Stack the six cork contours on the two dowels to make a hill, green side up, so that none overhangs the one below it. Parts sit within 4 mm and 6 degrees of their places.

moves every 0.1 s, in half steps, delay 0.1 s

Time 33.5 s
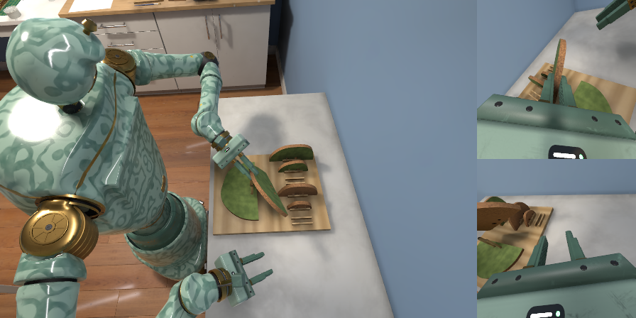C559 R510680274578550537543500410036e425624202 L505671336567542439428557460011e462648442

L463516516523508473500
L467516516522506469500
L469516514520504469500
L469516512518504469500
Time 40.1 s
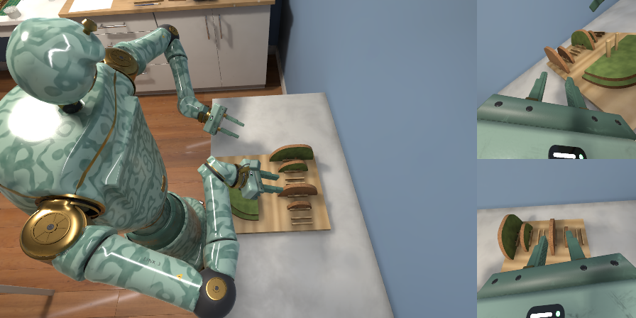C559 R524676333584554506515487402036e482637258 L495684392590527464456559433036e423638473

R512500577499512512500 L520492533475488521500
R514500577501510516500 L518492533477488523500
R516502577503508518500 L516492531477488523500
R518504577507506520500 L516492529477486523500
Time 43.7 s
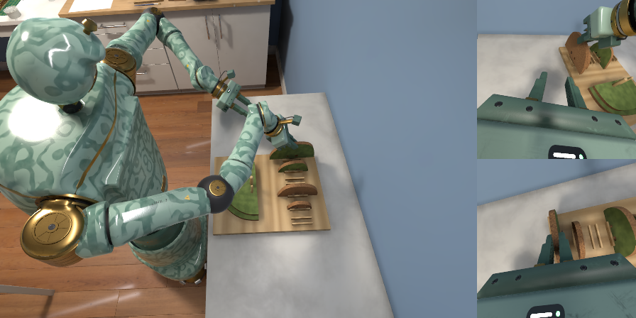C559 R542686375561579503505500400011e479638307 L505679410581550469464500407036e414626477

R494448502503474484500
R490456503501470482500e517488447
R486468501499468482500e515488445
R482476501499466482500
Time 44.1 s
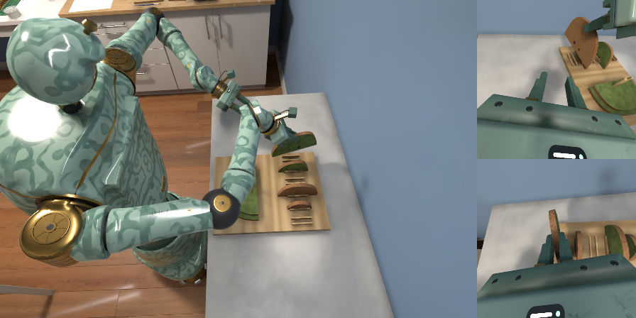C559 R541676375568571518526499403011e483635297 L505679410581550469464500407036e414626477

R480482499497466484500
R480486497495468484500
R478490497495468484500
R474494497493468484500
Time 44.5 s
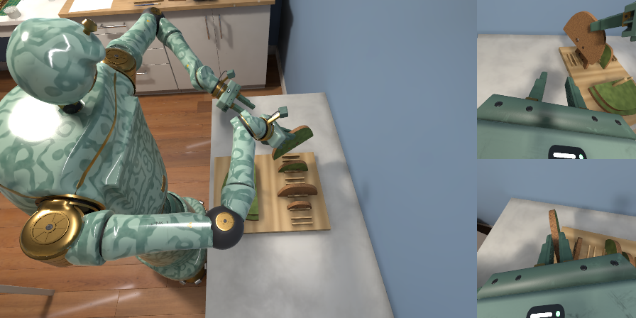C559 R537672375570563534548492413011e485634286 L505679410581550469464500407036e414626477

R472496495489468485500
R472498491487470485500
R471500489487470485500
R469504490485472485500
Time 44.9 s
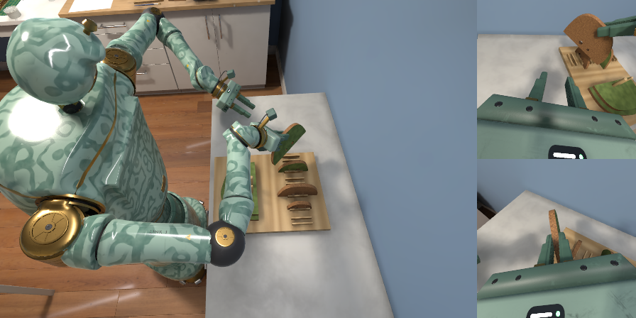C559 R531671373568558545566479428011e486633278 L505679410581550469464500407036e414626477

R467504490483474483500
R467506488481474481500
R467506484481476481500
R465508484481478479500
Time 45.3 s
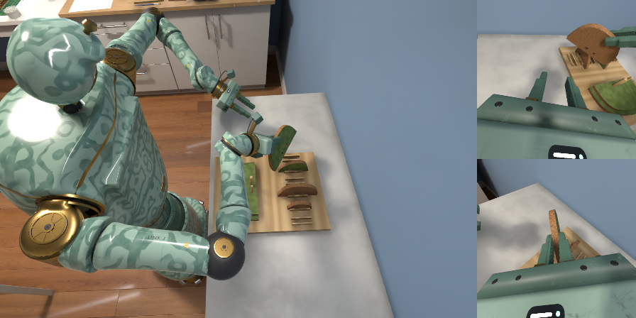C559 R524673371566555552575461446011e486631271 L505679410581550469464500407036e414626477

R463508482479480477500
R463508480479482477500
R465508478481484475500
R465510478481484473500
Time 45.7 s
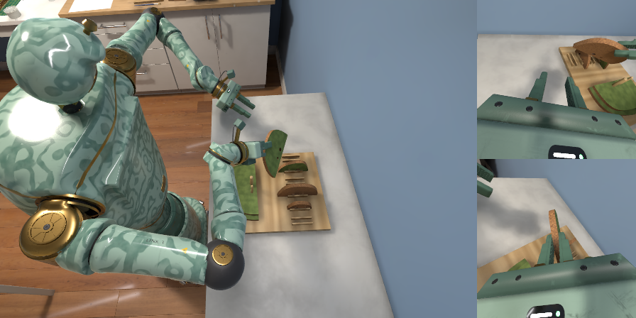C559 R516674367567551554573441465011e485630267 L505679410581550469464500407036e414626477

R465510478481486473500
R463508476482488471500
R463508476484488469500
R463508474484490469500
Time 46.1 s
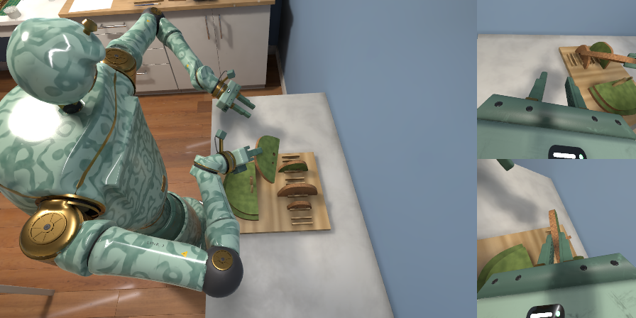C559 R508676361572543554561423481011e485631264 L505679410581550469464500407036e414626477

R463510472486492469500
R463508472488492467500
R462508470490490466500
R460508468492490466500
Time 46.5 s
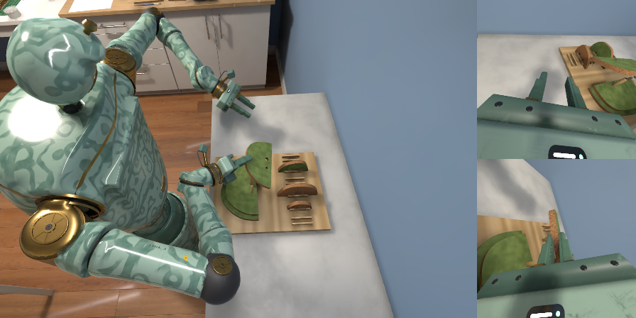C559 R500678355577530556541409493011e483636261 L505679410581550469464500407036e414626477

R458510466494490466500
R458512466496492464500
R460518464496492468500
R466522466499492472500e481532477
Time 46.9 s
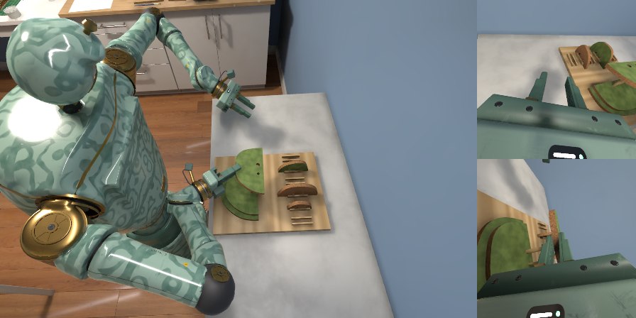C559 R491681348578513561516401499011e480642257 L505679410581550469464500407036e414626477

R477530473499494480500e477538475
R485534479499498488500e475538475
R491524488e481526483
Re487514489
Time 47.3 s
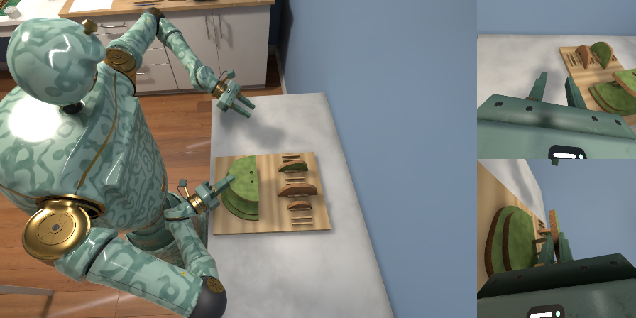C559 R486687342577503564504400500011e475650252 L505679410581550469464501407036e414626477

hold
hold
hold
R502506500
R502514500e492512494
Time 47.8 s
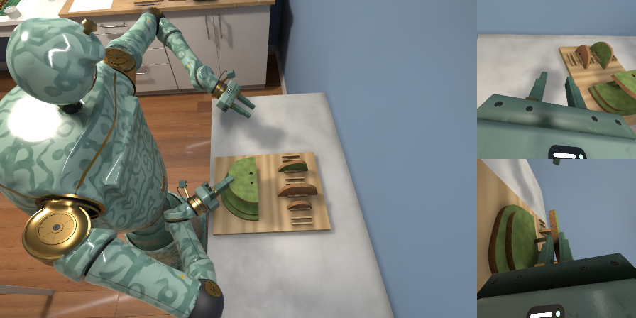C559 R486687342577503563504400500011e474652250 L505679410581550469464500407036e414626477

R500516500e488516491
R500516498e490514493
R500514500e494512496
R500516500
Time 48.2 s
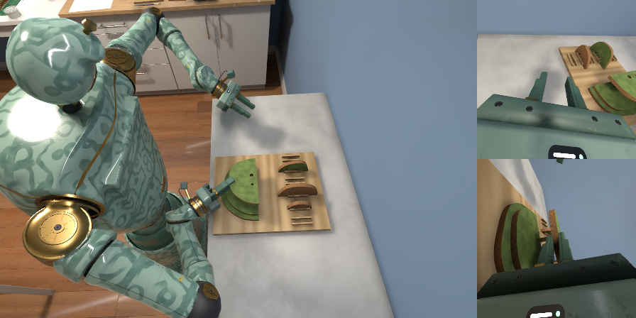C559 R486691342577503563504400500011e472655250 L505679410581550469464501407036e414626477

R500510500
hold
hold
R500516500500498504500
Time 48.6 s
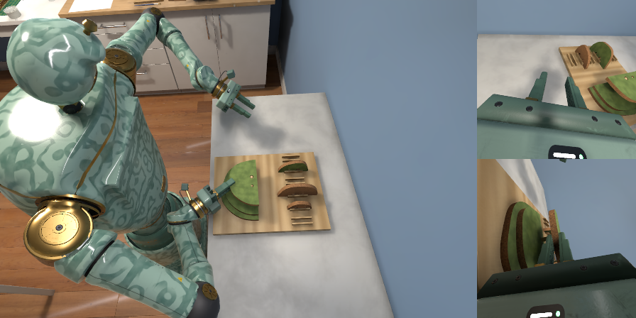C559 R486693342577503563503400500011e471656250 L505679410581550469464501407036e414626477

R500528500500498506523e492512498
R500522500500500504500e490514497
hold
R498502498
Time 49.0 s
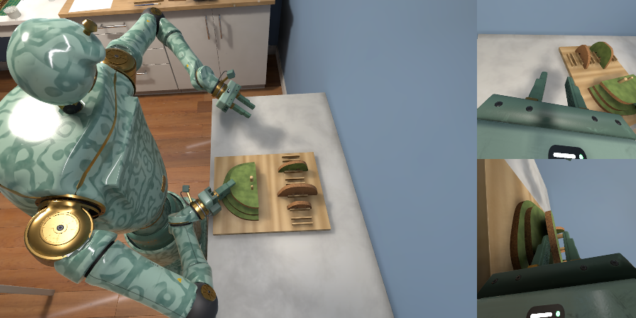C559 R486697342577505564506400500034e470658249 L505679410581550469464501407036e414626477

R496500496
R490500491
R481498485e485508481
R471498477e472514469
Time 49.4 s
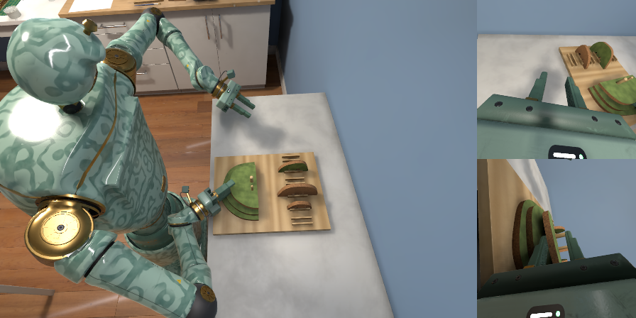C559 R485697341577505564507400500034e469658249 L505679410581550469464500407036e414626477

R469498472502500502500e472510467
R476488471508500508500e474500461
R490478470517500517500e473492451 L500498496
R502472464521500523500e477476447 L507494482498496500500
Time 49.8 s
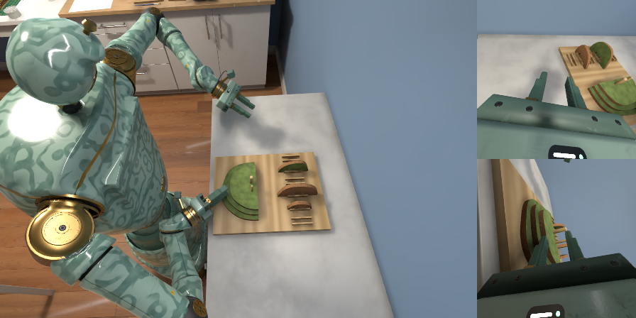C559 R480696336577506564510400498034e464660241 L505679410581550469464500407036e414626477

R508470458525502525500 L516492465498492500500
R518468451527502525500 L522490453498486498500
R523472449527504525500e461462436 L523492449496480498500e575526476
R527474447527506523500e455466440 L523492447496476498500
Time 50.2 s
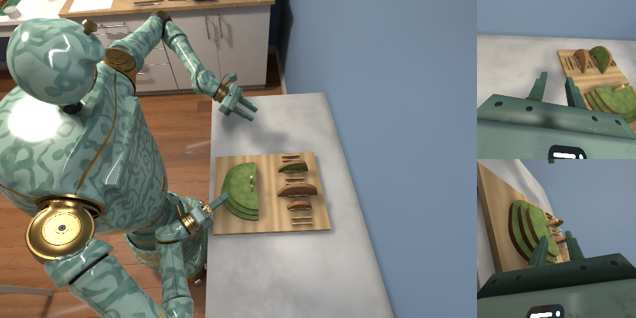C559 R482690327576509564527406480034e459653229 L508678404583549473469499405036e422629475

R529478444525506523500 L523494447498474500500
R531480446525508523500 L523498445498474502500
R533482448527510523500 L525498443498474502500
R533486448527510523500 L525498441500476504500
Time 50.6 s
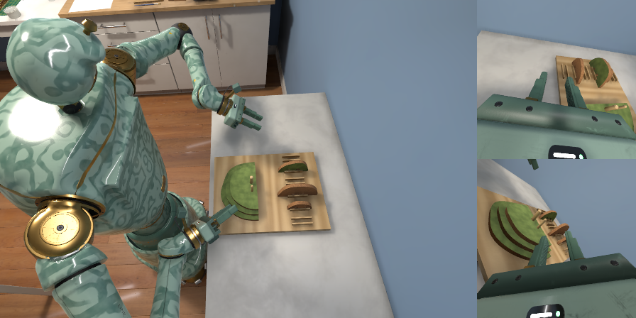C559 R488685315578510562542418461034e450645217 L514677392586549487487497401036e441637466

R531488448525512523500 L525498437502478506500
R530490450523512525500 L525500437503480510500
R528492453523514525500 L523500437503484512500
R528492455521516525500 L521500435503488516500
